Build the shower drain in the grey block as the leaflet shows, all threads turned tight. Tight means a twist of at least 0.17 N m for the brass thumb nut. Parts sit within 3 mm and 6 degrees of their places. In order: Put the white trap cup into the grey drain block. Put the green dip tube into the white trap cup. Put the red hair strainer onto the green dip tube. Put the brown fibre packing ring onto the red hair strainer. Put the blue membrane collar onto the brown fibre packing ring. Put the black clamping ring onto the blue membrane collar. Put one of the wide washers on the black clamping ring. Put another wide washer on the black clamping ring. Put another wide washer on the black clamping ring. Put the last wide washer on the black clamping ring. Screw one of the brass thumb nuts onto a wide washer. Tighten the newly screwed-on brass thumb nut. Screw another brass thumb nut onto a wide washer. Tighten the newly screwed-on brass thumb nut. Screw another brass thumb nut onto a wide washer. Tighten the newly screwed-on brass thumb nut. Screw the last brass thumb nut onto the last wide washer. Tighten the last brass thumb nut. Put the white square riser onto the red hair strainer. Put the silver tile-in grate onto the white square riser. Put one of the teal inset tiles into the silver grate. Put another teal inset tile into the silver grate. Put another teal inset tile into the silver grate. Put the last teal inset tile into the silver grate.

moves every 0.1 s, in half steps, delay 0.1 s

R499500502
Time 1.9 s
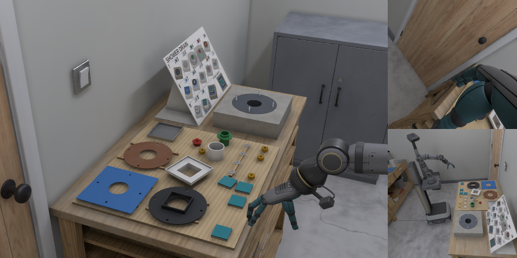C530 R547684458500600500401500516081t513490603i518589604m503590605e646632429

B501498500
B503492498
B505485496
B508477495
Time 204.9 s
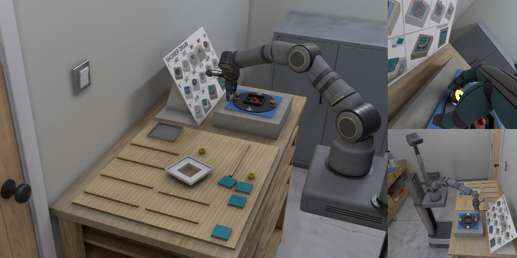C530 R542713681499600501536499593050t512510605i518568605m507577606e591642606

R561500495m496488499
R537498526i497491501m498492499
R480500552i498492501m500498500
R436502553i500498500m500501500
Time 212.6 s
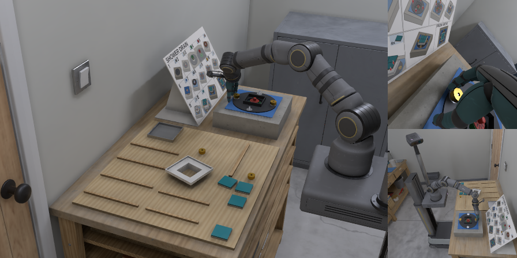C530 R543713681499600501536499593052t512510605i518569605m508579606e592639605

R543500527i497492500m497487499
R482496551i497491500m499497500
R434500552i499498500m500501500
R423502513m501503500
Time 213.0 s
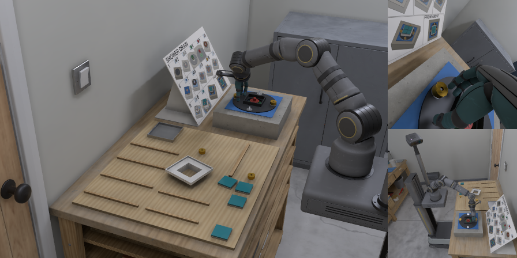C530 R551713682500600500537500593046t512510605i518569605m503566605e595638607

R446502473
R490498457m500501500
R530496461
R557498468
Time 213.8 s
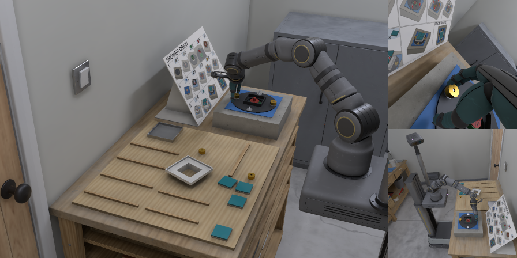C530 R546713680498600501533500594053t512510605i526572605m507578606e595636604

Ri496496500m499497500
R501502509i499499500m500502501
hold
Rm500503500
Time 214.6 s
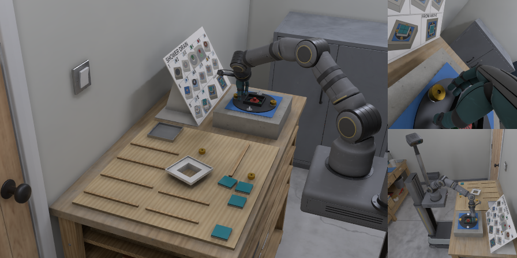C530 R552713684500600500537500593042t512511605i517566606m503565605e595638606

R475500509500494500500t500504500i500494500m500494500
R483500508500456500500t500505500i500494500e523488508
R491500505500412500500t500505500i500494500m500494500e560462508
R499500502500378500500t500505500i500494500m500494500
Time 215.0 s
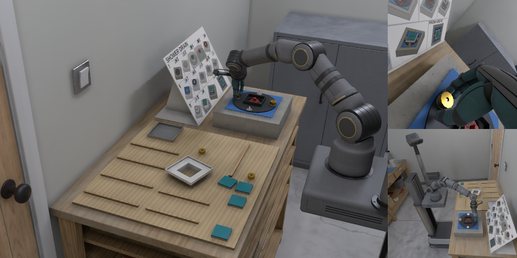C530 R548714686500600500535500594032t512516605i517560606m503560606e594640608

R501498498500374500500t500505500i500494500m500494500
R499496497502408501500t500506500i500498500m500494500
Rt500506499
Ri500493498m500498499
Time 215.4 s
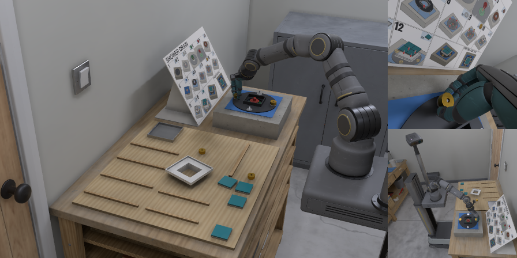C530 R548714686501600500465500594020t513521605i518555606m503553606e609635611

Rt501514496i500488496m501495497
R498498499499498502500t501518494i500486495m501494496
R499498497499502502500
R499498497500514500500t500519494i499486496m500492497
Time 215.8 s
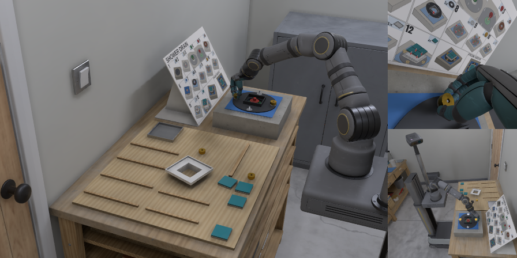C530 R547714686500600500458500591017t514523605i518553605m503552605e610635612

R498498499500530500500t500521493i498485495
R496498498500540500500t501523492i498483494m501490496
R498498499500546500500t502524491
R500496500500548500500
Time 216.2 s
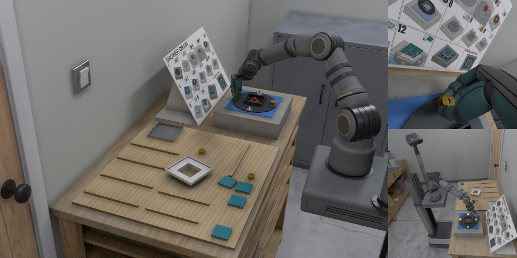C530 R547714686500600500470500596017t512524604i518552606m503553606e607634610

R500496500501548498500t505524491
R500496500501548498500
R500498500501548498500e470518498
R500496500500548500500t509524491m500488494
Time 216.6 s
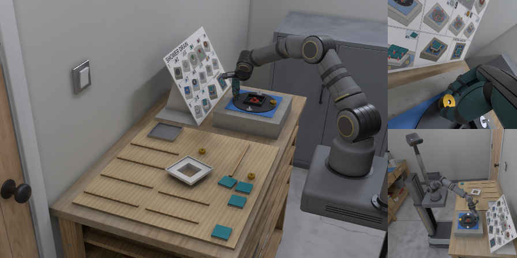C530 R547714686500600500498500600016t508524604i518551605m504554606e600636608

R501498498500546500500
R501496498500532500500t512523491m500487494
R503498499501518498500
Rt514523491
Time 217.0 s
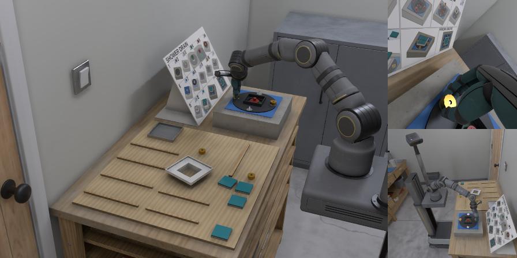C530 R546714686500600500523500597015t506525604i519550605m504555606e595639608

hold
R503496499500502500500t515523491m500486494
hold
Rt516524491
hold
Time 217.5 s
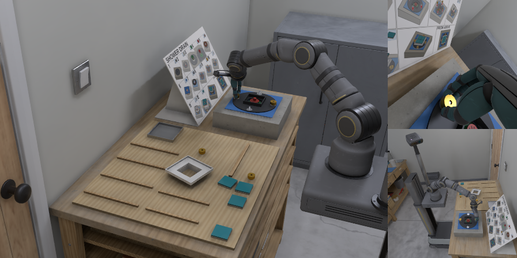C530 R546714686500600500525500597015t507524604i519550605m503554606e595640608

hold
Rt508513497i499493498m501493498
R503496499t499500500i500499500m500501500
R503494499t499499500i500501500
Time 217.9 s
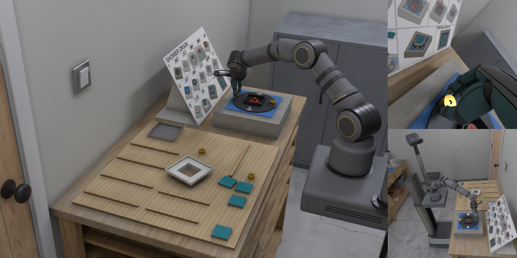C530 R546714686500600500525500597016t509524604i519550605m503554606e595640608

Rt500499500i500501500m500502500
Rt501498499i499502499m500502499
Rt501498499i499502499m500502499
Rt502493500i499510499m500506499
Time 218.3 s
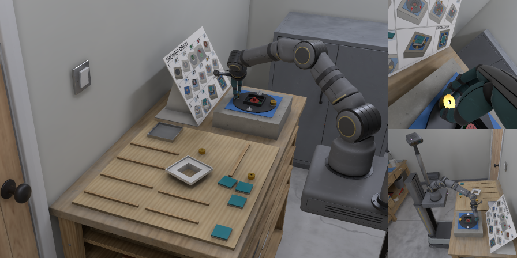C530 R546713686500600500526500597021t508522604i519553606m503557606e595639608

Rt503495501i499510500m501505500
Rt503497501i499508500m501503500
R500498500i499502500
R500496500t502500500
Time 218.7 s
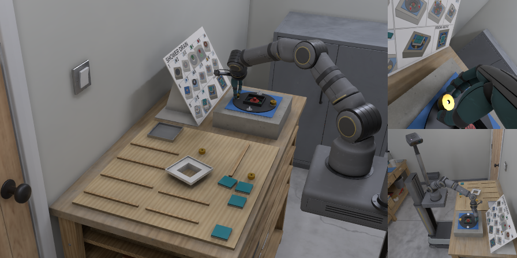C530 R547713686500600500526500597033t511517604i518563605m503562605e595639608

R500490500
R500484500t501500500i500499500
R498478499
R497472492
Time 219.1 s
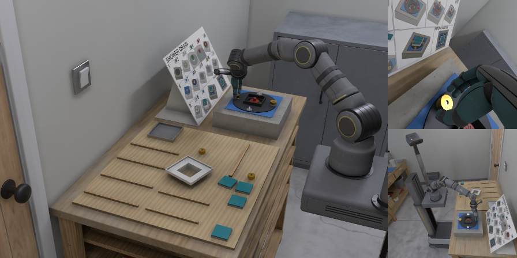C530 R547712686500600500526500597033t512517604i518562605m503562605e595639608

R491472481500496500500
R479480456500492500500
R466492431500486500500
R455504407500482500500
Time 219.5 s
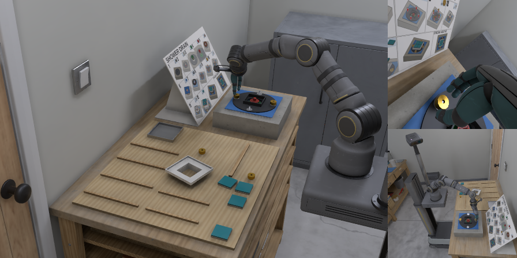C530 R545707683500600501524499597033t512517604i518562605m503562605e596636605

R448512393500476500500
R447516386500472500500e500468459
R445520383498470499500
R445520383498468499500
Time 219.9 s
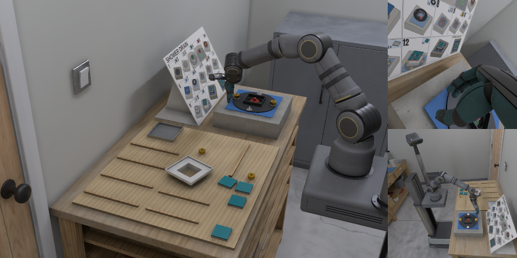C530 R537709666500600501511499599033t512517604i518562605m503562605e595629598

R445520383498466499500
R445520385500466500500
R447520386500466500500
R445520385500466500500
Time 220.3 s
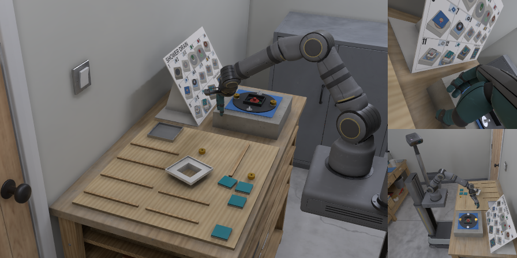C530 R528712646500600501492499600033t512517604i518562605m503562605e594626591

R445520383498468499500
R445522385498470499500
R448526388497472501500e477508482
R454534400499476502500
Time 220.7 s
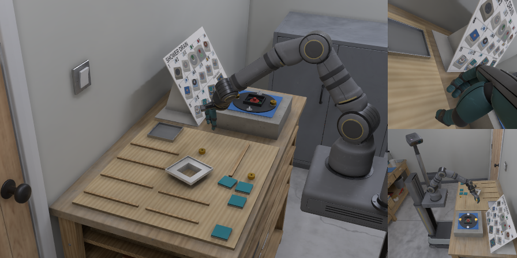C530 R519716625500600501472499596033t512517604i518562605m503562605e592625585

R462540416499480502500
R475544446500488500500
R486540472
R495526491500498500500
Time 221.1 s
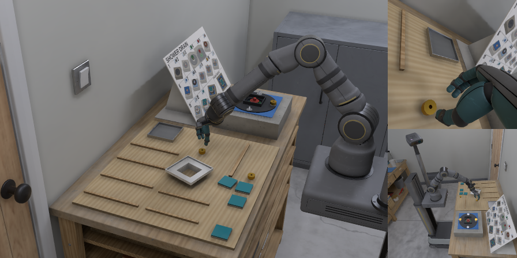C530 R512723610500600501460499592033t512517604i518562605m503562605e587628583

R498512499
hold
hold
hold
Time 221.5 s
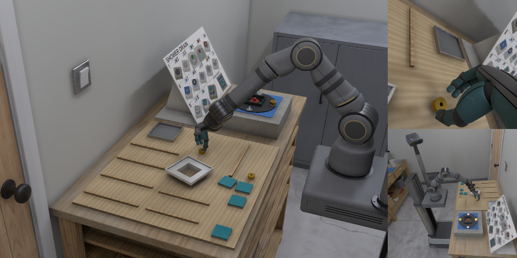C530 R511726609500600501460499592033t512517604i518562605m503562605e585629583

hold
hold
R501500503
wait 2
R502508501
R502518501
R501526498498498499500
R500526500
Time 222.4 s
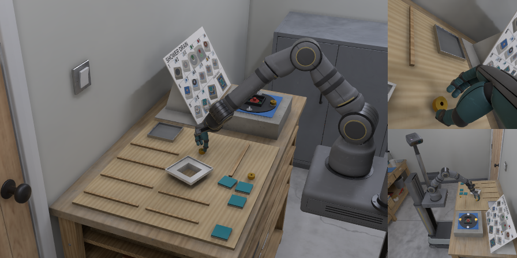C530 R511727609500600501460499591033t512517604i518562605m503562605e584630583

R500518500
hold
hold
hold
